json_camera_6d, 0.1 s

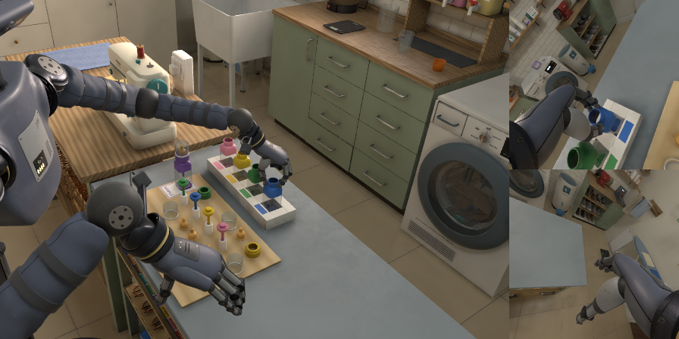R -88 203 768, -4 82 57, 100 0 7, 96, tips 15 -12 123, 21 106 124, 4 106 125, -13 107 122, -28 104 102. L 57 38 1448, -3 81 58, -100 -3 -1, 27, tips 15 -24 124, 24 -65 125, 6 -66 125, -10 -43 56, -22 -42 51. Base. Camera 987, 4 -82 -57
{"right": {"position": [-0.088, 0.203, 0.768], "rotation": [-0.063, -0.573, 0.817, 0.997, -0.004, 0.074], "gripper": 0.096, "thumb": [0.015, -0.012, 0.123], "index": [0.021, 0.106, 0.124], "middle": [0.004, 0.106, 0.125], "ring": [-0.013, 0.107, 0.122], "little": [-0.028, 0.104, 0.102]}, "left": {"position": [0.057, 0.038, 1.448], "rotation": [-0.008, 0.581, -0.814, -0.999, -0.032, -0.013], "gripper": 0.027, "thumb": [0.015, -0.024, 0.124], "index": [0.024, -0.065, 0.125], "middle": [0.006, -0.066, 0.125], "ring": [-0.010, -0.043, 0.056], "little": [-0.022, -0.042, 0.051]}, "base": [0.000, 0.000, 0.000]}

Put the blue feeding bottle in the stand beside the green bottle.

{"right": {"position": [-0.088, 0.203, 0.768], "rotation": [-0.063, -0.573, 0.817, 0.997, -0.005, 0.074], "gripper": 0.096, "thumb": [0.015, -0.012, 0.123], "index": [0.021, 0.106, 0.124], "middle": [0.004, 0.106, 0.125], "ring": [-0.013, 0.107, 0.122], "little": [-0.028, 0.104, 0.102]}, "left": {"position": [0.057, 0.038, 1.447], "rotation": [0.000, 0.588, -0.809, -1.000, -0.024, -0.018], "gripper": 0.012, "thumb": [0.017, -0.036, 0.121], "index": [0.023, -0.058, 0.123], "middle": [0.006, -0.061, 0.123], "ring": [-0.010, -0.043, 0.056], "little": [-0.021, -0.041, 0.052]}, "base": [0.000, 0.000, 0.000]}
